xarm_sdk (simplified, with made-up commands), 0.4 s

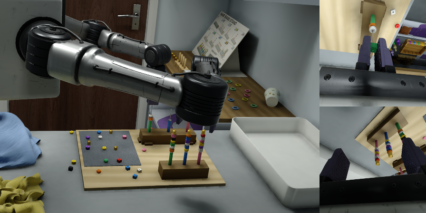R 491 -199 246, 0 0 -100, -70 71 0, 94. L 493 127 181, 0 0 -100, 18 98 0, 12. Base. Camera -179 -1295 831, 41 82 -39, 91 -40 11
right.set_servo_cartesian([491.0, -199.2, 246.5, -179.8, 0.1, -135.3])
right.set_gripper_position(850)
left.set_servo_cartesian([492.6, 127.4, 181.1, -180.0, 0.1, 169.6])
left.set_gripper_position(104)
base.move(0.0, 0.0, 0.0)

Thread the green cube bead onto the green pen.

right.set_servo_cartesian([491.0, -199.3, 246.5, -179.7, 0.1, -135.3])
left.set_servo_cartesian([492.6, 127.4, 146.6, -180.0, 0.1, 169.6])
left.set_gripper_position(69)
base.move(0.0, -0.1, 0.0)
